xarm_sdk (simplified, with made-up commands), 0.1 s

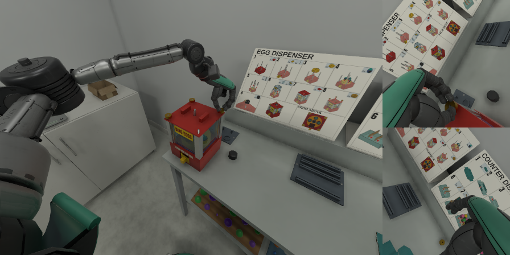R 458 -440 1087, -1 1 -100, 96 26 -1, 96, tips 15 -12 123, 24 106 124, 6 106 126, -10 41 66, -22 39 60. L 566 128 1030, 1 1 -100, -69 72 0, 10, tips 17 -34 123, 23 -58 124, 6 -62 124, -10 -41 59, -21 -40 53. Base. Head 25 34. Camera 132 37 1308, 68 35 -65, 42 -91 -5
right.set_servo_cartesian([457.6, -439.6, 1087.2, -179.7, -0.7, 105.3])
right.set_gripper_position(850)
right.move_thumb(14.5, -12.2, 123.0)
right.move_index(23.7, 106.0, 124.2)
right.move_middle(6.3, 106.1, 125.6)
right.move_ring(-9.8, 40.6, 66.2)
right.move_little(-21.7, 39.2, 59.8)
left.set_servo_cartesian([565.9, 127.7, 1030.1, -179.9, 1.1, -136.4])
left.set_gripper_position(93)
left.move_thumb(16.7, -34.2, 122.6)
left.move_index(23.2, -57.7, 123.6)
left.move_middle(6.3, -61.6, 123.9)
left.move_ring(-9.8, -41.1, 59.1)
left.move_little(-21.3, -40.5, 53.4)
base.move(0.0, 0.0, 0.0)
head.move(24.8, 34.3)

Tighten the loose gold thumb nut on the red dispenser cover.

right.set_servo_cartesian([458.8, -440.0, 1086.5, -179.6, -0.7, 105.3])
right.set_gripper_position(846)
right.move_thumb(14.6, -12.3, 123.2)
right.move_index(24.0, 106.4, 123.8)
right.move_middle(6.2, 106.3, 125.6)
right.move_ring(-9.9, 40.7, 65.5)
right.move_little(-21.5, 39.2, 59.9)
left.set_servo_cartesian([567.7, 126.2, 1026.9, -179.9, 1.1, -162.1])
left.set_gripper_position(0)
left.move_thumb(16.2, -41.6, 120.8)
left.move_index(23.3, -56.4, 123.3)
left.move_middle(6.3, -58.6, 122.9)
left.move_ring(-9.9, -41.6, 58.1)
left.move_little(-21.3, -41.4, 52.1)
base.move(0.0, -0.1, 0.0)
head.move(24.7, 34.3)
